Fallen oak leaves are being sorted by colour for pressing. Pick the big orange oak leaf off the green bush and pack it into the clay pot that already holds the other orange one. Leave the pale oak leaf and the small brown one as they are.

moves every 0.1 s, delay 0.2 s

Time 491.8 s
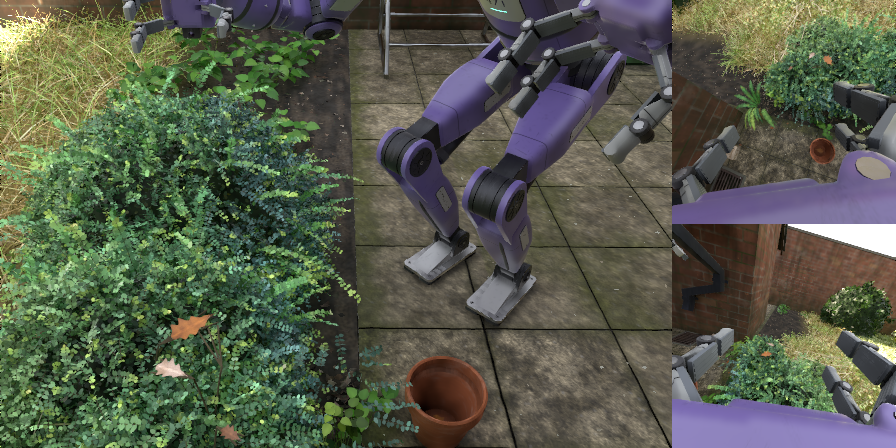C538 R434574468506507400400497493128e488602581 L552563370441573467454503589128e668546398

hold
R500503500e499499503 L500503500
R499511499e498501507 L499512499e502497502
R499519499e498506508 L497522497501500499500e501501501
R500523500e499511507 L496527497e498512498
R500523500e500513505 L497527496501500499500e497519497
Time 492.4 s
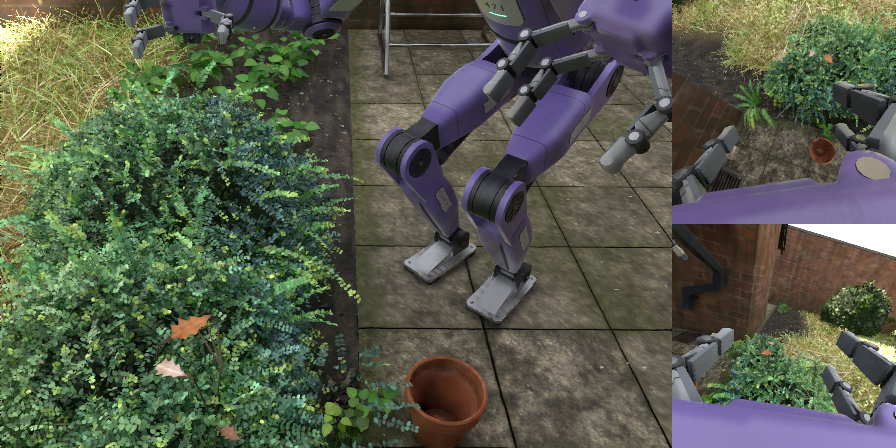C538 R434577467506507400400497493128e487602583 L552567370441574467454503589128e669546399

R500520501e500512504 L498522497e496519497
R501516501e499510504 L498515498e497517497
R501510500e499506505 L499509499e497513497
Re498500503
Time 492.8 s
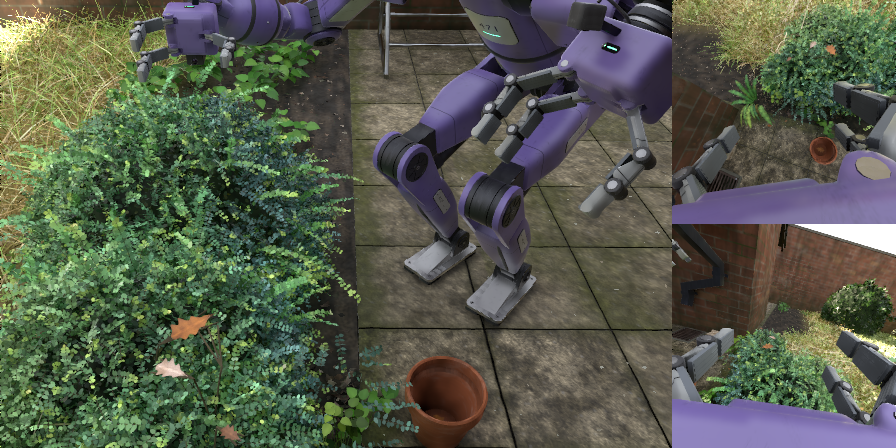C538 R434587468506507400400497493128e487607585 L550578369442575468454502589128e667552398

L500500500
R500500501
hold
hold
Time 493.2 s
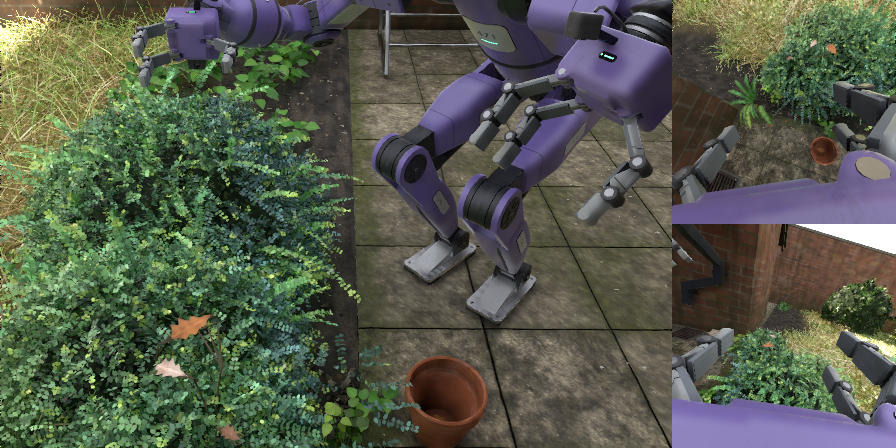C538 R434588468506507400400497493128e487608587 L550580368442575468454502589128e667556397

R501511491502502500493
R502521480505504499485
R504525468507505498500
R507524460508506498479
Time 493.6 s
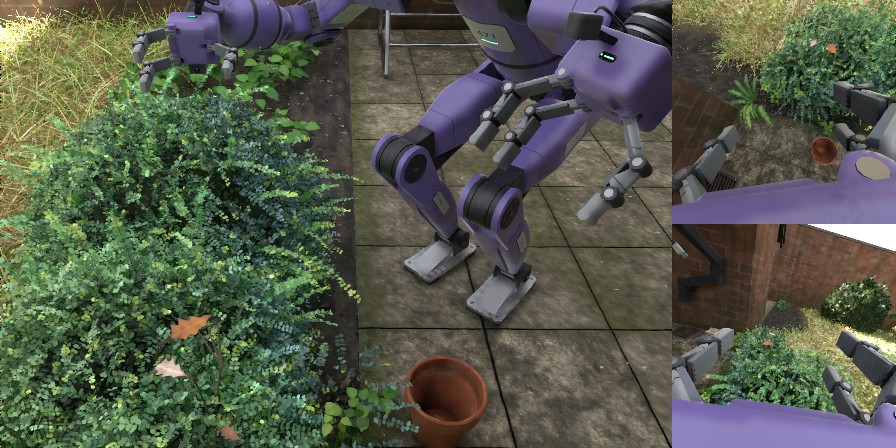C538 R434592465504509401400498495128e487608587 L550580368442575468454502589128e667556397

R508519460507506499500
R507513464506506499500e459460496
R507510467506505499493e458460490
R507508471505504499500e475493483
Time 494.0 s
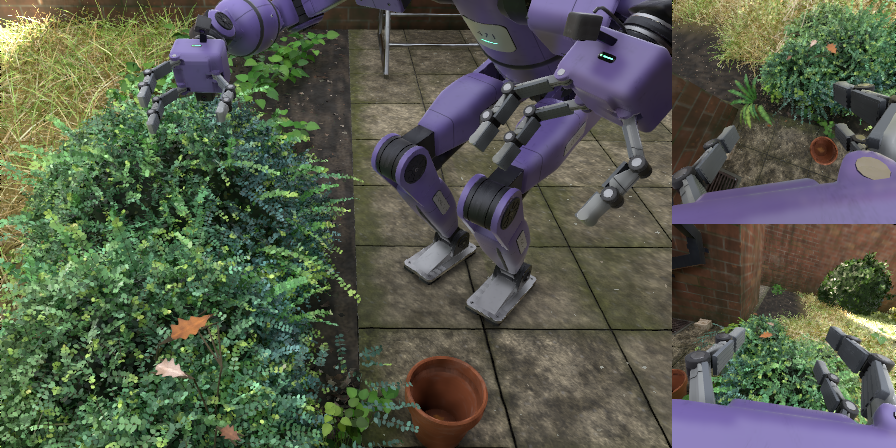C538 R437601448496520402400500504106e475599586 L550580368442575468454502589128e667556397

R506506474504504499500e504549469
R504505475504504499500e522580454
R505506473504504499492e528581440
R506507467505505499500e531574424
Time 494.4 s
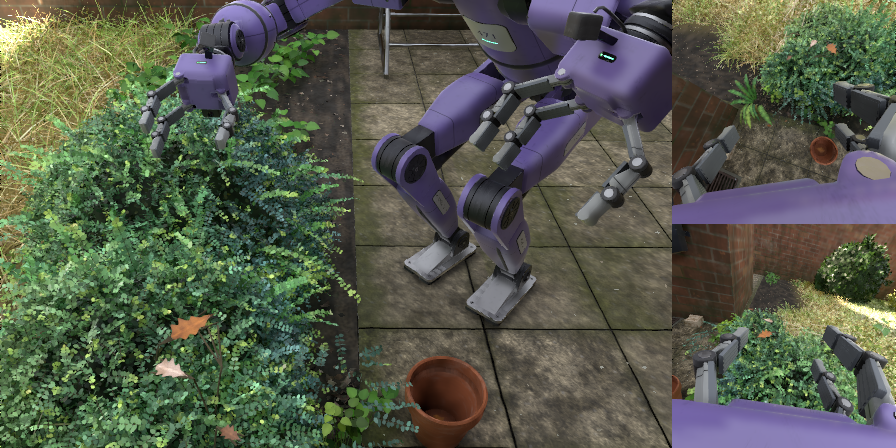C538 R440605436490527404401501510099e466600577 L550580368442575468454502589128e667556397

R507508463506506499492e531560414
R508510458508507499500e532546409
R509512453509509498492e533532406
R510512451510510498500e534519409
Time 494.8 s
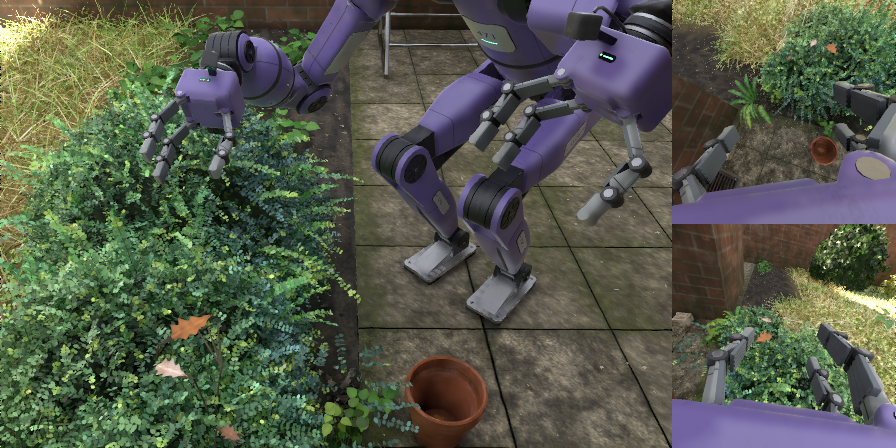C538 R443608420483534408402501518084e480633546 L550580368442575468454502589128e667556397

R510514451510510498492e536508416
R509517452511511498500e538499423
R509519454512513498495e540492429
R508521459512514498500e543487438
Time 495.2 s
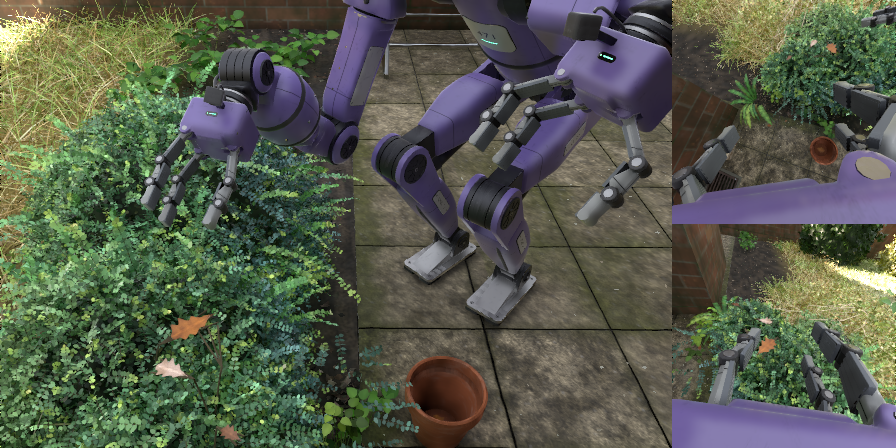C538 R447614399472548417406501533069e495642506 L550580368442575468454502589128e667556397

R506524465512514499500e545483446
R504523475511513499500e540483458
R502520485509510500500e531485471
R500515492506507500500e522489482
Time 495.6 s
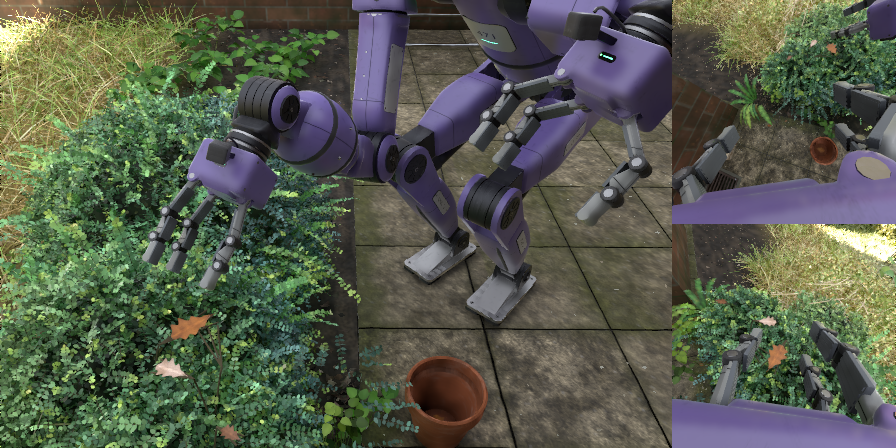C538 R451623381458563434414496551064e514637478 L550580368442575468454502589128e667556397

R500511497504505500500e514494490
R500506499e507497496
hold
hold
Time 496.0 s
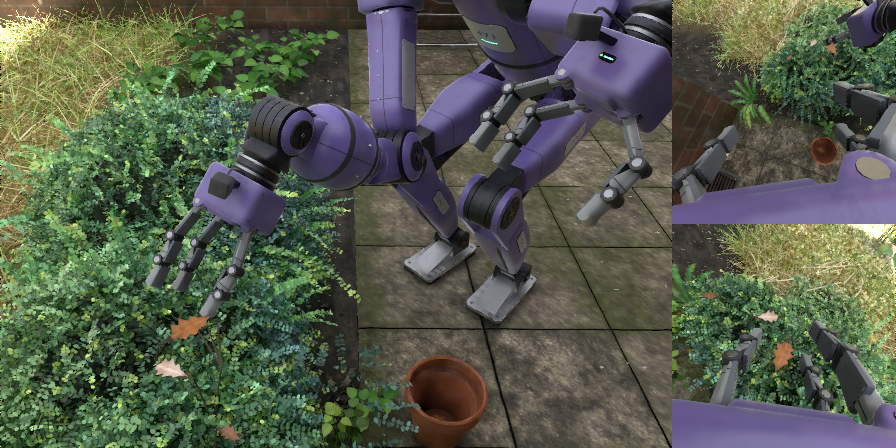C538 R451628378453568444419492558064e525632468 L550580368442575468454502589128e667556397

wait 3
R499500501
hold
R499501500
hold
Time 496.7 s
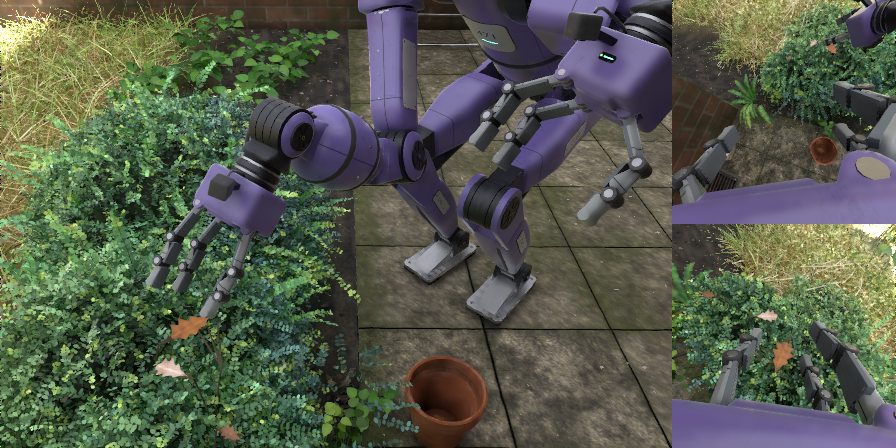C538 R451629378452568444419492558064e525631468 L550580368442575468454502589128e667556397

R500500500
R500501500
R497508500500501500500
R494516499501502500500e504501501
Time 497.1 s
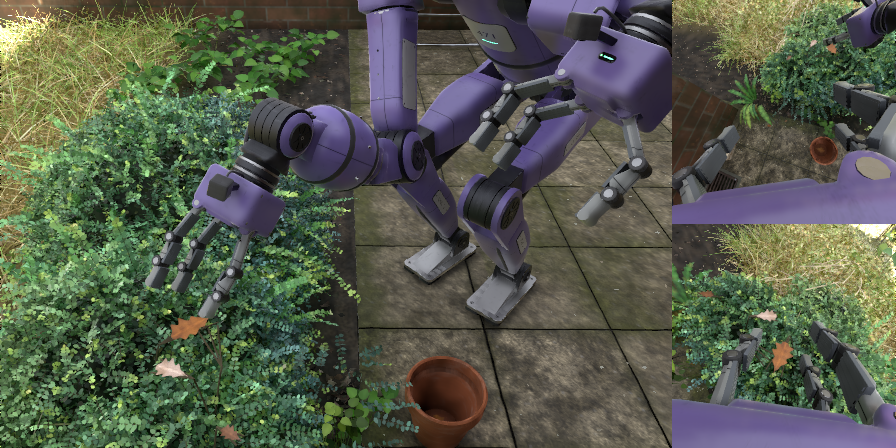C538 R451629378452568444419492558064e525631468 L550580368442575468454502589128e667556397

R492522499501502500500e507500501
R492523499500502500494e507501502
R493520499e505501502
R496516499
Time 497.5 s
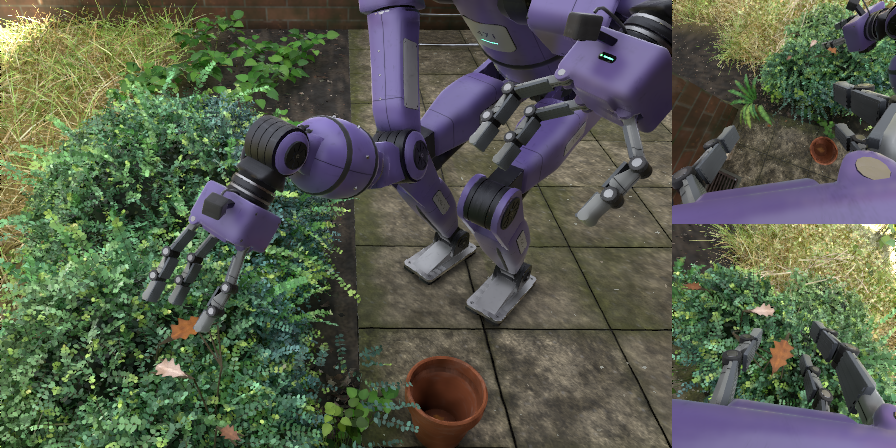C538 R448637378451568446421491560064e527632469 L550580368442575468454502589128e667556397

R497510499
R498507500
R499503500
hold
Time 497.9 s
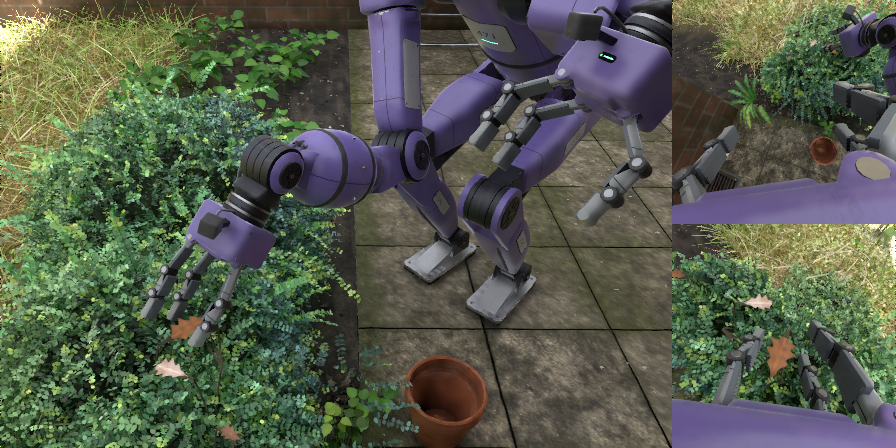C538 R446643377451568446421491561058e528632469 L550580368442575468454502589128e667556397

R500500500500501500479
hold
hold
R500500500500499500495
